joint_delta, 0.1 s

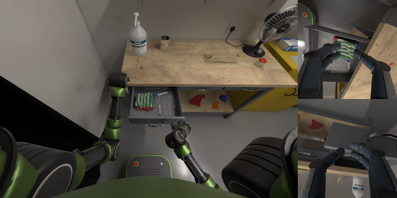R joints -33 -33 131 -56 -85 -64, 368 -195 889, 55 0 -83, -24 96 -16, 11, tips 0 -15 145, 12 13 147, -12 14 146. L joints -11 11 118 -15 -83 -162, 574 160 1006, 14 0 -99, 97 19 14, 29, tips 0 24 145, 12 -22 147, -12 -22 146. Torso joints 647. Base. Head 0 58. Camera 101 0 1639, 53 0 -85, 0 -100 0

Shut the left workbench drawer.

R496486435500520630501t500500500i500500500m500500500 L505502508486488498501t500501500i500500500m500500500 B500500500
